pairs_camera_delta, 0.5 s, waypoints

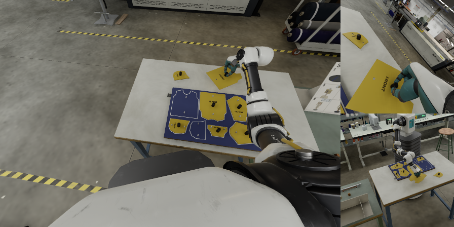R 331 -237 775, -2 45 89, -29 -86 43, 5, tips 16 32 124, 16 59 125, 7 45 63, -10 43 56, -22 42 51. Base. Camera 1489, 0 -49 -87

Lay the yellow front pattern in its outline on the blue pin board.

position x=-114 y=+66 z=-38 rotation rx=-0.5 ry=-13.9 rz=-21.4 grip=-5 thumb thumb_x=+1 thumb_y=+10 thumb_z=-2 index index_x=+1 index_y=-8 index_z=-3 middle middle_x=+0 middle_y=-1 middle_z=+0 ring ring_x=+0 ring_y=+0 ring_z=+0 little little_x=+1 little_y=-1 little_z=+0 | base forward=+0 left=+0 turn_left=+0.0
